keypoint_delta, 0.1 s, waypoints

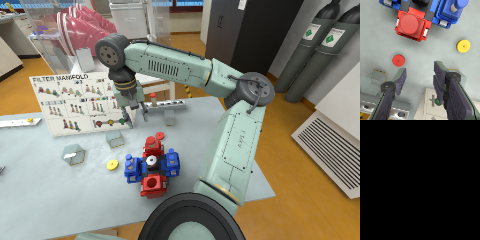R -165 356 347, -1 100 -1, -89 -1 -45, 48. Base. Head 11 46. Camera 549, 0 72 70, 100 0 0

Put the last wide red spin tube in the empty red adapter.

R501508602501500506503502501 B500499500 E496500
